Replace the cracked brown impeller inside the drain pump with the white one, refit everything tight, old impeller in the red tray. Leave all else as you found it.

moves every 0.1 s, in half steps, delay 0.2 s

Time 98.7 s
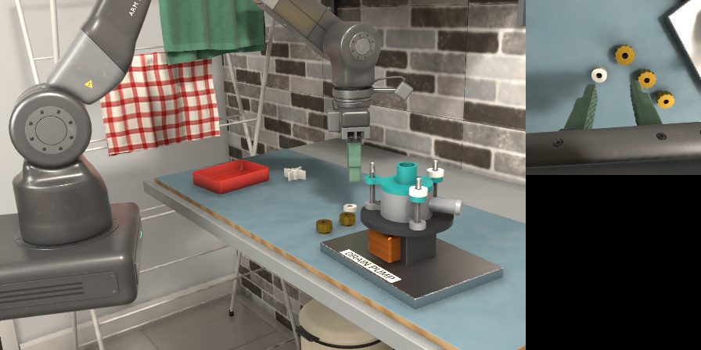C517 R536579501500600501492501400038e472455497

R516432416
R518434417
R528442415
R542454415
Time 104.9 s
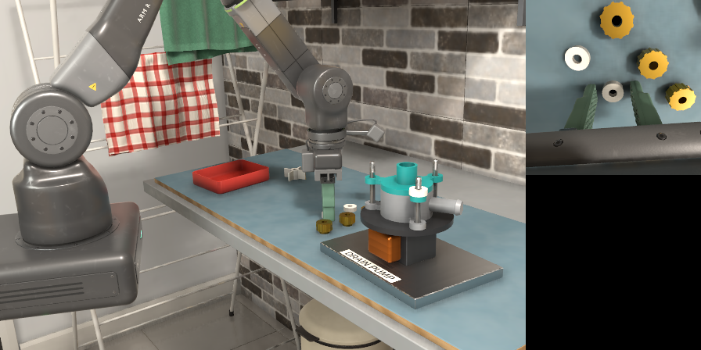C517 R524599502500600500492500400038e477460501

R504430488
R509416476
R519414453
R526422435
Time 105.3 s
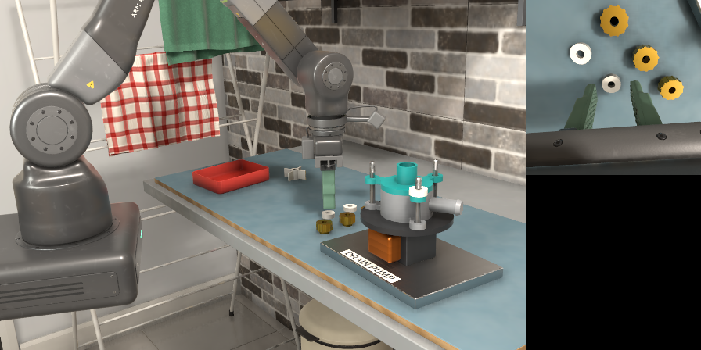C517 R524590501500600500492500400038e471455498

R532428427
R532428425
R530428425
R530432423
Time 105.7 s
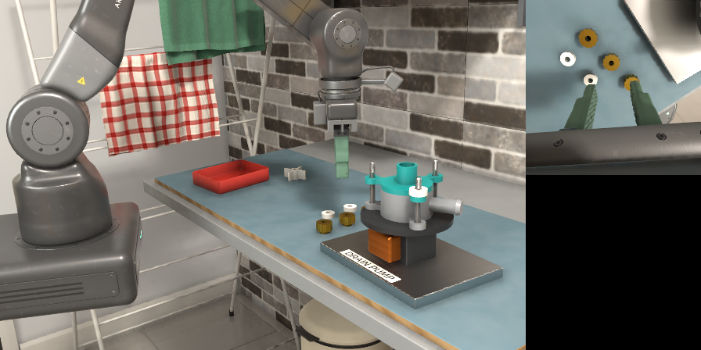C517 R529573489500600500492500400038e464449489

R532444417
R532460409
R531478403
R529490399
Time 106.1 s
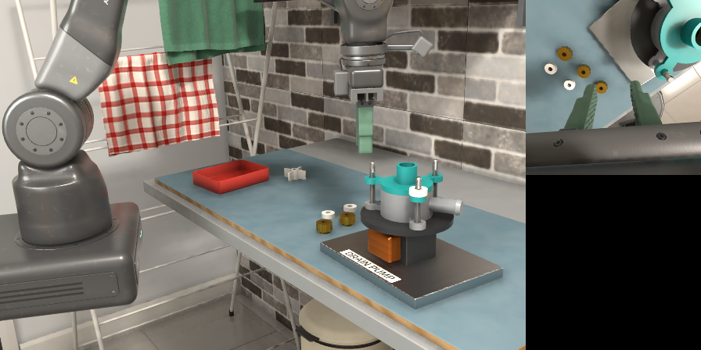C517 R536559472500600500492500400038e461447481

R527496397
R527500399
R524502415
R518504435
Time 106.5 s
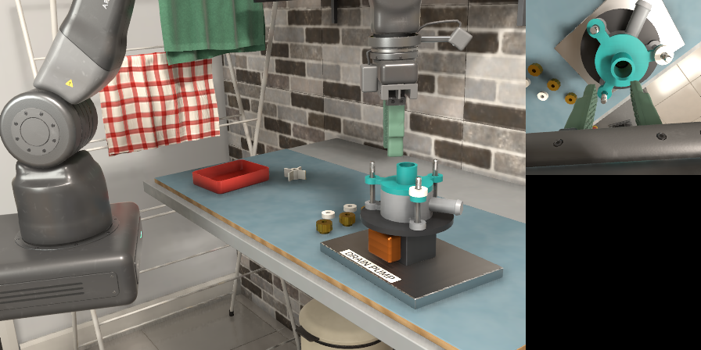C517 R543556451500600500492500400038e467450472

R507508464
R502512488
R498508500
hold
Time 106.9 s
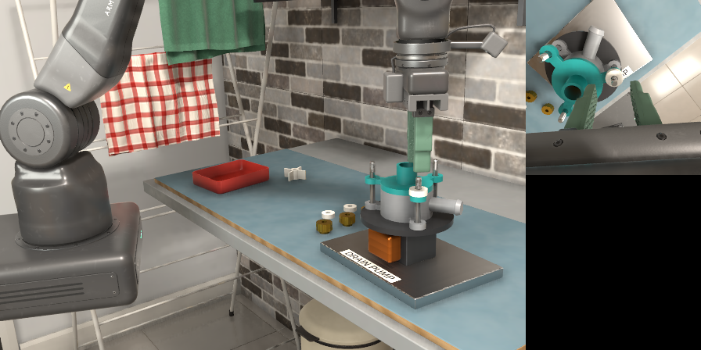C517 R547558436500600500492500400038e472454466

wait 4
R498498502
R498498504
hold
hold
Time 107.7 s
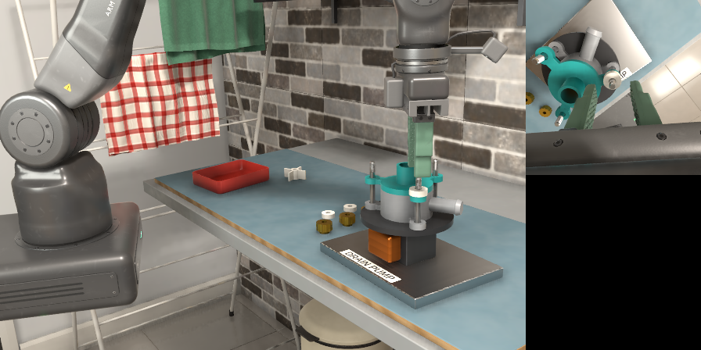C517 R547559436500600500492500400038e473454466

hold
R498514500
R498530500
R498536500
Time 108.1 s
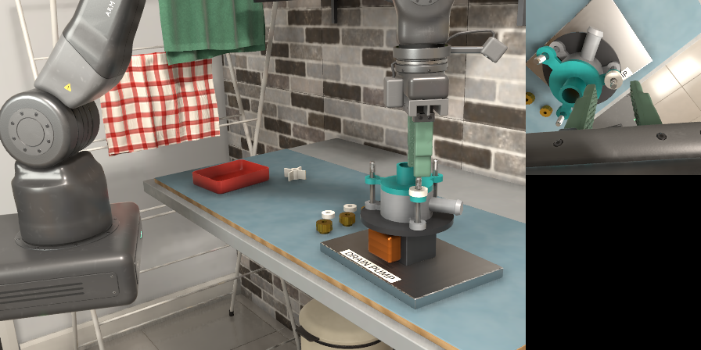C517 R547559436500600500492500400038e473454466

R496530500
R496518502
R498506502
hold
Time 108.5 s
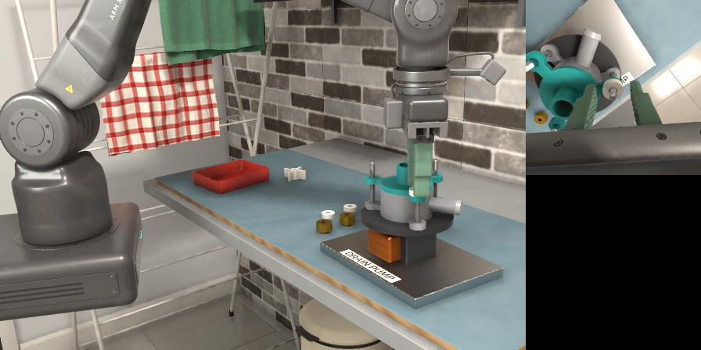C517 R547566436500600500492500400038e475456465

R498498500500500500462
hold
hold
hold
hold
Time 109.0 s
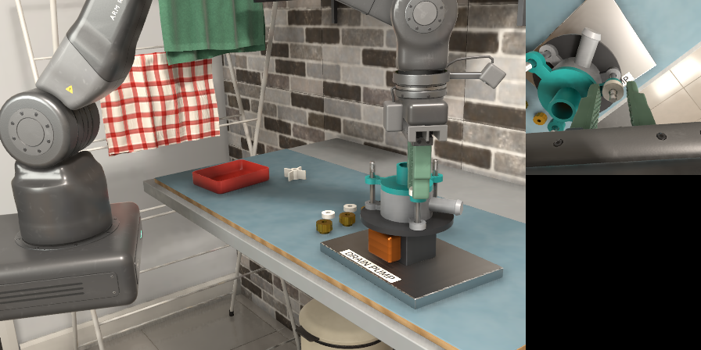C517 R547567436500600500492500400023e476457465

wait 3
R498488502
R498478502
R498466502
R496460504
R489460520
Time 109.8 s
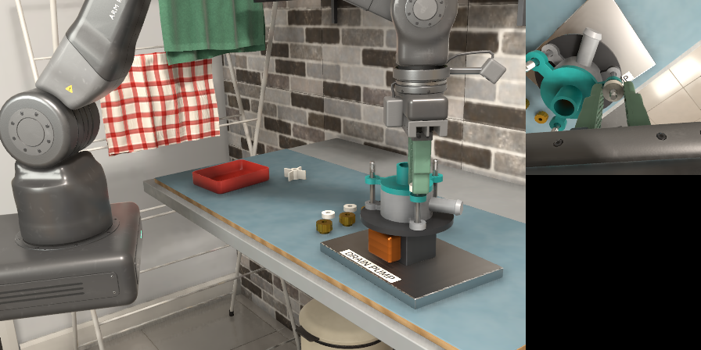C517 R547565436500600500492500400023e475456466

R479466543
R468478569
R458490585
R454498593
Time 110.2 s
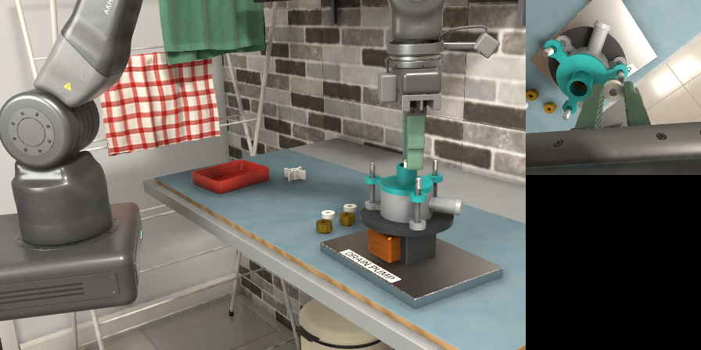C517 R545557441500600500492500400023e470452468

R454502593
R454512589
R452526585
R450542577
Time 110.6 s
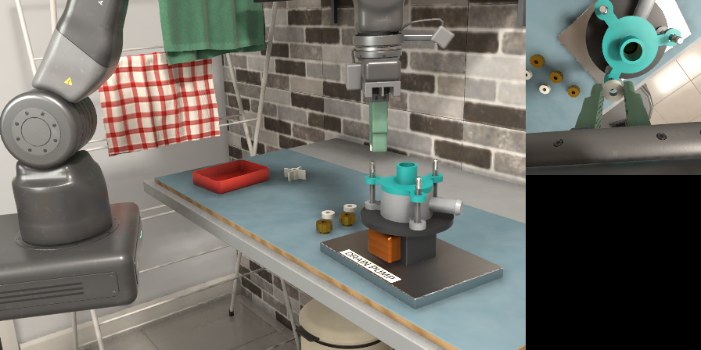C517 R537556459500600499492499400023e461447476

R452554569
R452562563
R454566559
R454568559
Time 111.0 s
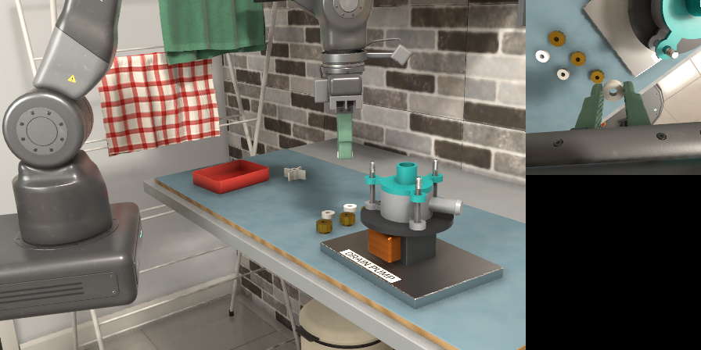C517 R527565476500600499492499400023e457445483

R454568557
R459574551
R467578541
R481574525
